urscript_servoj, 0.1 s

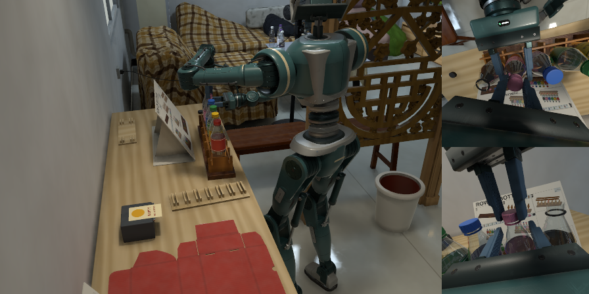R joints 47 8 -81 79 101 12 127, 495 202 205, 49 87 0, 87 -49 0, 54. L joints 82 42 -81 94 84 -94 -91, 493 198 245, 0 0 -100, -61 80 0, 30. Torso joints 470. Base. Camera -1039 1227 971, 72 -51 -48, -59 -80 -4
servoj([0.8143, 0.1389, -1.4207, 1.3719, 1.7711, 0.2030, 2.2132]) # right
rq_move(129) # right
servoj([1.4341, 0.7298, -1.4161, 1.6479, 1.4698, -1.6425, -1.5847]) # left
rq_move(185) # left
set_torso([0.470])
set_base([0.000, 0.000, 0.0000])

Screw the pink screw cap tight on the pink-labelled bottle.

servoj([1.4354, 0.7256, -1.4152, 1.6497, 1.4706, -1.6449, -1.5792]) # left
rq_move(196) # left
set_base([0.000, 0.000, -0.0002])
